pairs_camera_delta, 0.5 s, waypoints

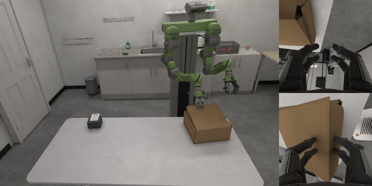R 519 117 1622, 9 97 22, -7 -22 97, 45, tips 19 -31 146, 18 29 146, -18 29 146, -18 -33 146. L 791 -4 1568, 11 99 -9, 99 -10 8, 35, tips 18 25 147, 18 -25 147, -18 -25 146, -18 25 147. Base. Camera 1102, -6 -88 -47

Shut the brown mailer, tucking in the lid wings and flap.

R: position x=+0 y=+1 z=-1 rotation rx=+2.1 ry=-0.3 rz=+0.0 grip=-9 thumb thumb_x=+0 thumb_y=+1 thumb_z=+1 index index_x=+0 index_y=+0 index_z=+0 middle middle_x=+0 middle_y=+0 middle_z=+0 ring ring_x=+0 ring_y=+4 ring_z=+0 | L: position x=+0 y=+0 z=+0 grip=+1 thumb thumb_x=+0 thumb_y=+0 thumb_z=+0 index index_x=+0 index_y=+0 index_z=+0 middle middle_x=+0 middle_y=-1 middle_z=+0 ring ring_x=+0 ring_y=+0 ring_z=+0 | base forward=+0 left=+0 turn_left=+0.0
